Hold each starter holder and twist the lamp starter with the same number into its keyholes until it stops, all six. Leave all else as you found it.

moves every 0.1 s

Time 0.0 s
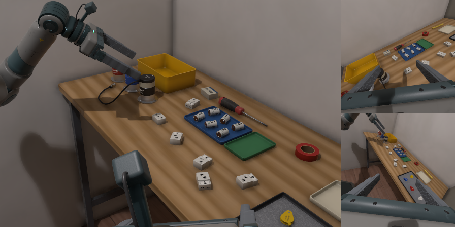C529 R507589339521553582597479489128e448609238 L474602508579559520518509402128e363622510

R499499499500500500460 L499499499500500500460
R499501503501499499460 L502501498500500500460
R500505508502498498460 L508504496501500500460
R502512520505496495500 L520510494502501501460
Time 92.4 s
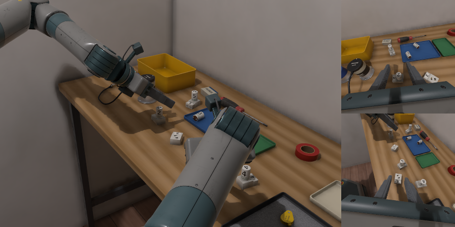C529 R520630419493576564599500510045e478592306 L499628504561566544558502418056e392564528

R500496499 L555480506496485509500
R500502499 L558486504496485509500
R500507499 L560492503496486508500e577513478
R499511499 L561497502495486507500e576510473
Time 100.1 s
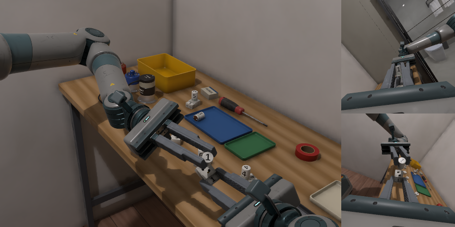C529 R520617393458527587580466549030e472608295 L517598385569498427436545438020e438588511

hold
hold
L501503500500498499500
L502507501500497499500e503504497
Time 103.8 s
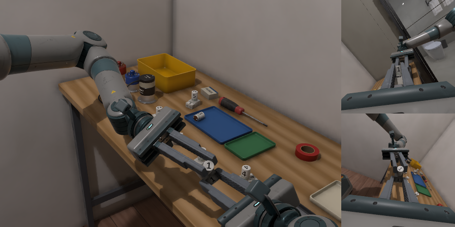C529 R520617393458527587580466549030e472608295 L518606388568499427435544438020e435591512

L499500501501498499500
L498500501501500501500
L498501500501503503500
L499501499501501501500
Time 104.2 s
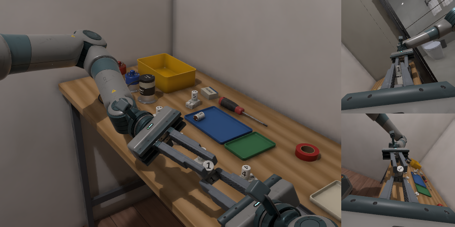C529 R520617393458527587580466549030e472608295 L518606388567500426433544440020e435590512

L499501499501498499500
L500500499500498500500
L501500500500501502500
L501500501500500501500
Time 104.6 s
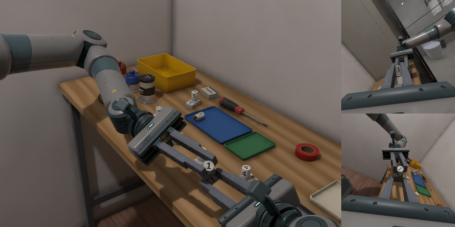C529 R520617393458527587580466549030e473607296 L518606388567501426433544440020e435590512

L501500501501497498500
L500499501500498499500
L500499501500501501500
L499499502500500501500
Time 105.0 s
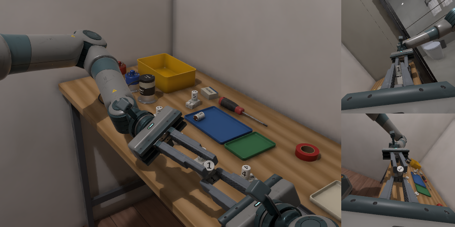C529 R520617393458527587580466549030e472608295 L518606388567500426433543440020e435590512

L498500501501497498500
L498500501501497498500
L499500500501499500500
L500500500
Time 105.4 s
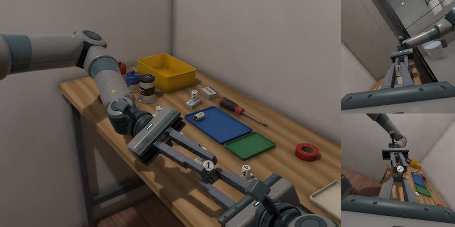C529 R520617393458527587580466549030e472607296 L518606388568500427434544439020e435590512

hold
hold
hold
L498499501500498498500e502499499
L498499502501496497500e502500499
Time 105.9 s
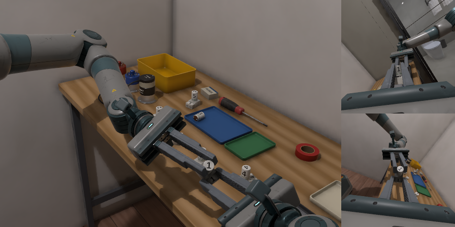C529 R520617393458527587580466549030e472608296 L518606388568500427434544439020e435590512

L498499501500499499500
L498500500500502502500
L498501499500501501500
L499501499501497499500
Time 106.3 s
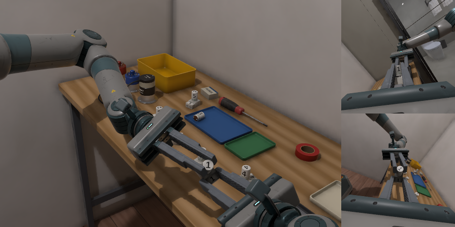C529 R520617393458527587580466549030e472608295 L518606388568500427434544439020e435590512

L500501498501498499500
L501501499501502502500
L501500500500501501500
L501499502500498499500
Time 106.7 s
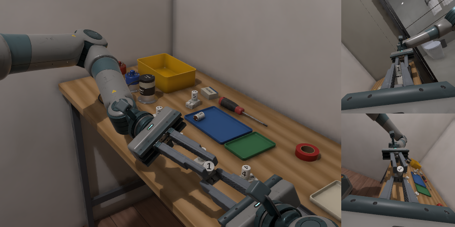C529 R520617393458527587580466549030e472608295 L518606388568500427434544439020e436589512

L500498502500498499500
L499498502500501501500
L498498502501500501500
L498499501501497498500
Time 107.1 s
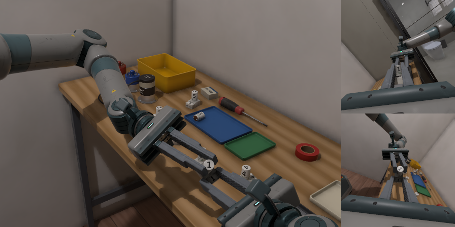C529 R520616393458526587580466549030e472608295 L518605388568500427434544439020e435589512

L498500500501497498500
L499500500501499500500
L499499500500501501500
hold
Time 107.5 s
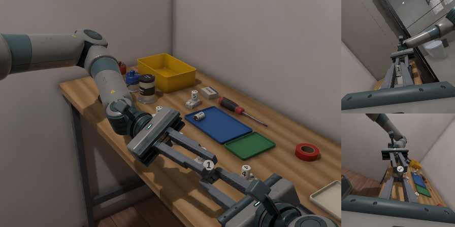C529 R520616393458526587580466549030e472608295 L518605388569500428435545438020e436589512

L500501501
R499499499
L499500500
hold
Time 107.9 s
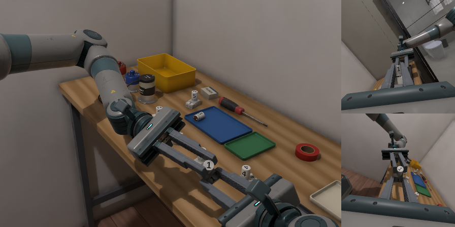C529 R520617393458527587580466549030e473608296 L518606388569500428435545438020e436590512

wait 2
L499499500
L499498499
L499497498
L499495496
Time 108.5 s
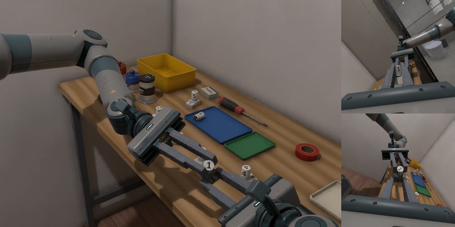C529 R520617393458526587580466549030e472608296 L518606388569500428435545438020e436590512

L499492495
L498490494500499499500
L497488494
L495487495500498498500
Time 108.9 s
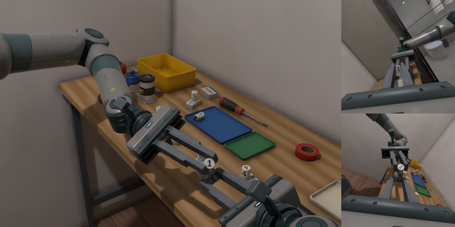C529 R520617393458526587580466549030e472608296 L518603387570500428436545438020e437588511

L495487496500498497500
L495489497500497497500
hold
hold
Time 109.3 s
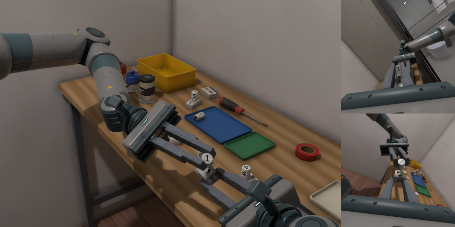C529 R520617393458526587580466549030e472608296 L517600386572498430439547436020e439588511

hold
hold
L501503500
L502507500
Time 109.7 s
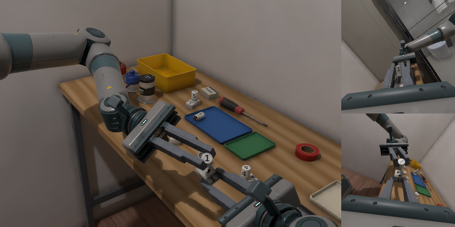C529 R520617393458526587580466549030e472608296 L517600386572497430439547436020e439588511

L503511502
L502513503
L501511504
L500508504
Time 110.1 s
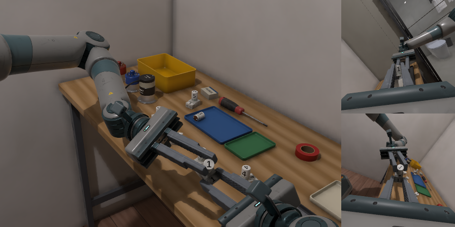C529 R520617393458526587580466549030e472608296 L518604387572497430439547436020e437590511

L499505503500501500500
L499503502500502502500
L499502502500503502500
L499502502500504503500
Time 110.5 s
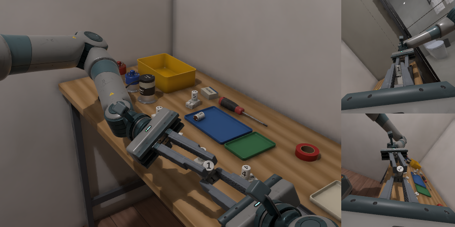C529 R520617393458527587580466549030e472608296 L518606388570498429437545437020e436591512

R499498498
L499502501500502502500
L499501501
hold
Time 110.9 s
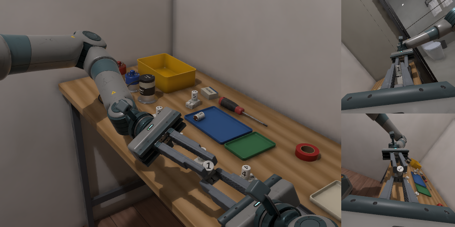C529 R520617393458527587580466549030e472608296 L518606388568499426434544439020e435591512

L499501501501500501500
hold
hold
hold
L499500501501497498500e503499499
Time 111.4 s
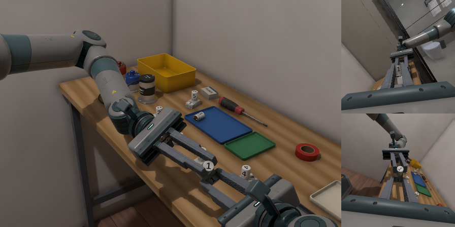C529 R520617393458527587580466549030e472608296 L518606388567500426434544439020e435590512

L499499501501496497500
L499499501500498499500
L499500501500502502500
L499501501500500501500
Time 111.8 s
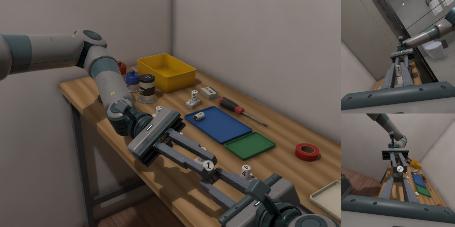C529 R520617393458527587580466549030e473608296 L518606388569499427435545438020e435590512

L498501500501497499500
L499501500501498499500
L499501500501501502500
L500501500500500501500
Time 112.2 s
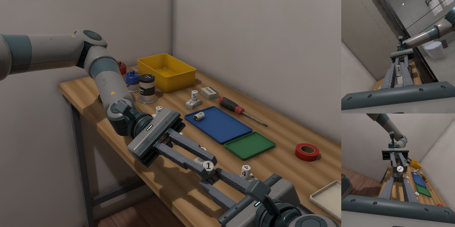C529 R520617393458527587580466550029e473608296 L518606388568499427434544439020e435590512

L500500501500497498500
L500500501500498499500
L500500501501501501500
L500499501501500501500
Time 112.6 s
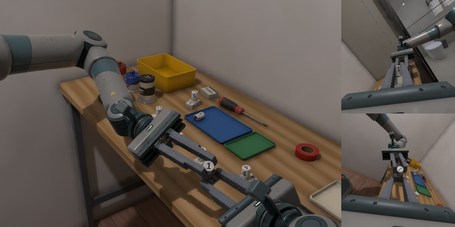C529 R520617393458527587580466549029e473608296 L518606388568499427435544438020e435590512

R498497498 L499499501501497498500
L499499501501497498500
L499499500500499499500
hold
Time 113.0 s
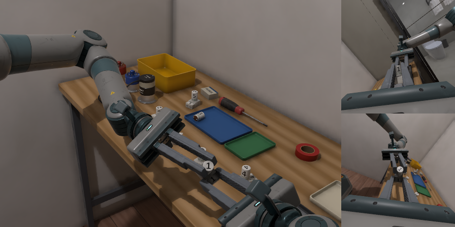C529 R520617393458527587580466549030e473608296 L518606388569499428435545438020e435590512

L499500500500500500500
hold
hold
hold
L499499500500503502500
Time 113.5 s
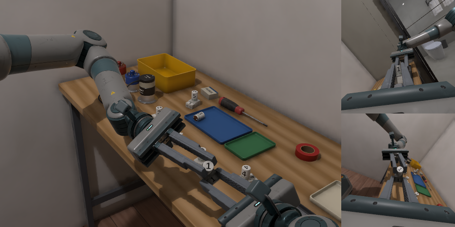C529 R520617393458527587580466549030e473608296 L518606388569499427435544438020e435590512

L499499500500506505500
L499499499500511509500
L499500499500515512500
L499500499500517514500
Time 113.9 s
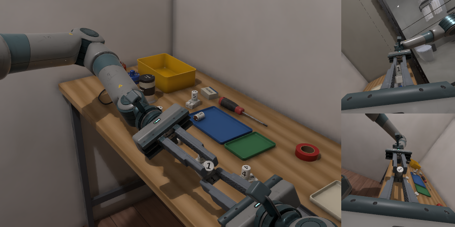C529 R520617393459526587581466548030e472608295 L518606388557505418423536448020e434589513

L499501500500518514500
L498501500500518514500
L498500500499518514500
L498500500499518514500
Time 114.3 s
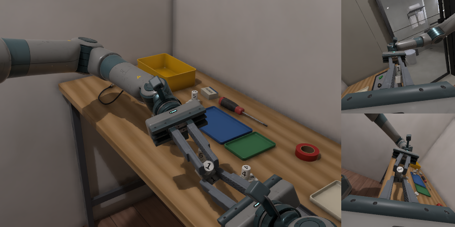C529 R520617393459526587581466548030e472608295 L518606388539512409410523464020e433595512

L499500499500518514500
L499500499500518514500
L499500499500517514500
L498500499500516513500
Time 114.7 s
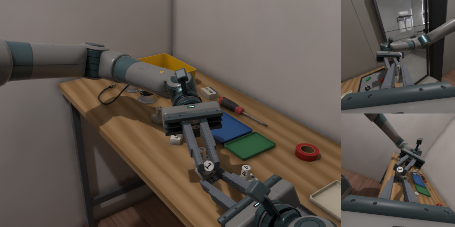C529 R520617393459526587581466548030e472608295 L518606388514516402401504487020e440597507

L498499499500514511500
L498498499500511508500
L499498498500508506500
L498497497
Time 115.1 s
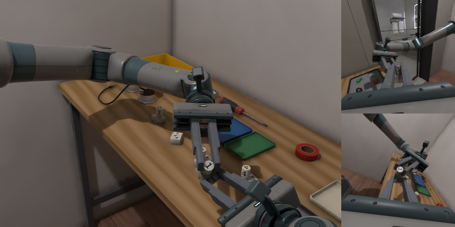C529 R520617393459526587581467548030e472608295 L518606388501516401400495499020e446598503

L499496496
hold
L498497498500502501500
hold
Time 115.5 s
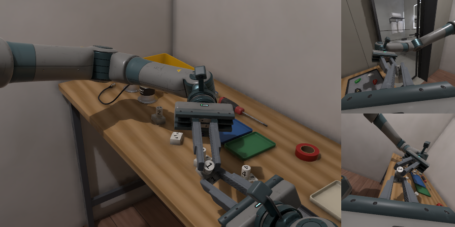C529 R520616393459526587581466548030e472608295 L518606388499516401400494500020e447597502

hold
hold
L499498498499501500510
hold
hold
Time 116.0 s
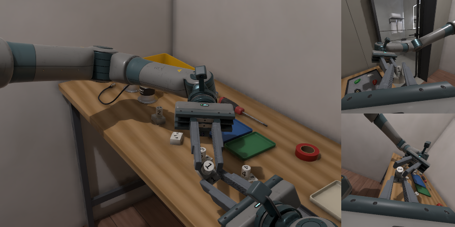C529 R520617393458526587580466549030e472608295 L518606388499516401400494500030e447598502

L499499499
hold
L499496500
L499492502501499500500
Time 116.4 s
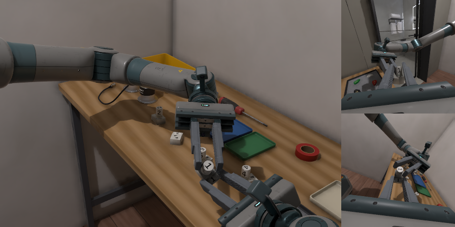C529 R520617393458526587580466549030e473608295 L518605388498515401400494501030e448598501

R498502499499502500500 L499485506501498501500
R498505500496503500500 L500479510501497501503
R498511504492507501500 L500478514501493503500
R499516509488510503500 L500480517502488505500
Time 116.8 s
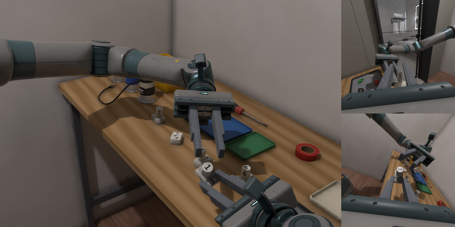C529 R520619394462531587583469547030e472609293 L518599391503517401400492495033e446594504

R499520517485513503500 L499487521504483508500
R499519524483514503500 L499491524504481509500
R499519531482514503500 L499497526505479509500
R500518535482515504500 L500500529504479509500
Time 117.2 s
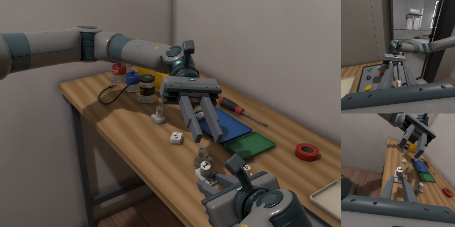C529 R520626402474547584591482538030e472609292 L518597400523523406405483473033e436586513

R500519538482515504500 L500502532505479510500
R500520538482515503500 L500504535504479510500
R500522536481515503500 L499505537505479510500
R500523532482515503500 L499507540505479509500
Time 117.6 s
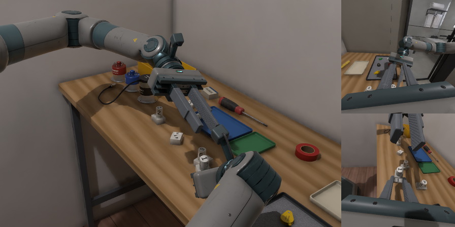C529 R520633414484561577596492527030e474604299 L519598410540531414416475452033e424577520

R500525526483514503500 L499508542505479509500
R500525519485512502500 L499510544505478510500
R500522511489509501500 L499512545504478510500
R500518505493506501500 L500512547504478510500
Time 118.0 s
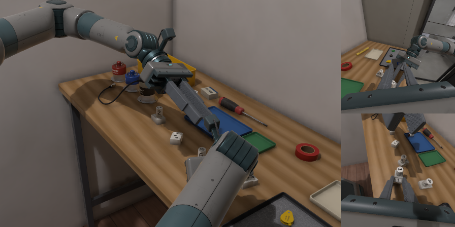C529 R521641422492574567599499513030e476599308 L519602425556541428434470431033e413570525

R499512501 L500514548505479510500
R498508500 L500514549505479510500
L499515549505478510500
L499515550505478510500
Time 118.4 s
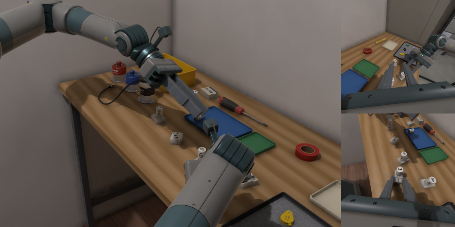C529 R521645422493576565599500511030e476600309 L519607442567551446456467416033e404567527

R499499499 L499516550505478510500
L500517550505478510500
L500517549505478509500
L500518548505479509500
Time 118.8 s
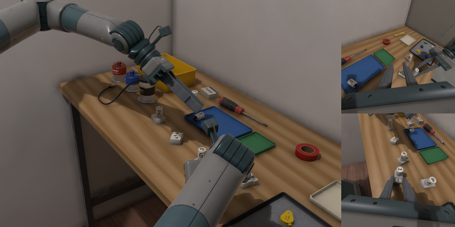C529 R521645422493576565599500511030e475600309 L519614461572563469486469406033e400566527

L499518547505479510500
L499517546505479510500
L499517544505478510500
L499517542505478510500
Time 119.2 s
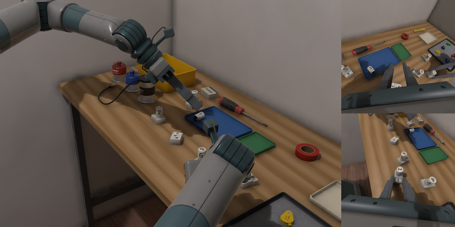C529 R521645422493576565599500511030e475600309 L519620477569572490513474404033e400566527

L499517539505478510500
L499517536505478510500
L499516534506478510500
L499516531506478510500e528506495
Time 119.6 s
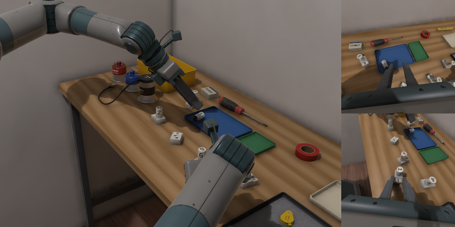C529 R521645422493576565599500511030e476600309 L520627490560580511540483410033e405568526

L499515527505479510500e531505493
L499514523505479509500
L499513520505479509500
L499513516505480509500
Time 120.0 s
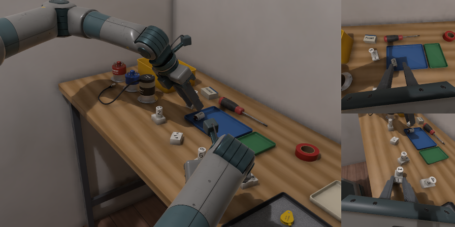C529 R521645422493576565599500511030e475599309 L520632498546584528562493422033e415570524

L499511511504484508500
R499499499500500500514 L499508507503488506500
L499504503502493503500
hold
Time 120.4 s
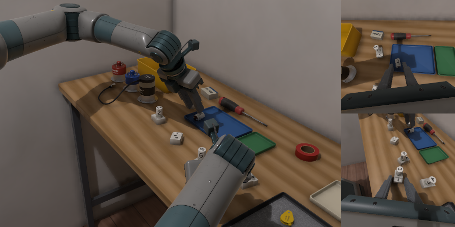C529 R521645422493576565599500511044e475599309 L520635501536586536572499431033e423572521

L499499499501499500500
hold
hold
L500502501
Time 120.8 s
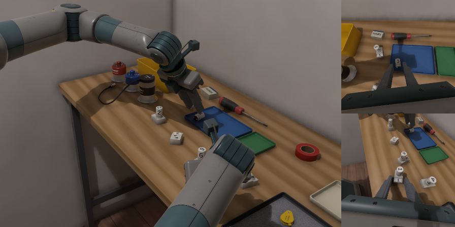C529 R521645422493576565599500511044e475599309 L520635501535586537572500431033e424572521

L500507502
L502514504500501500500
L502518504
L503519504
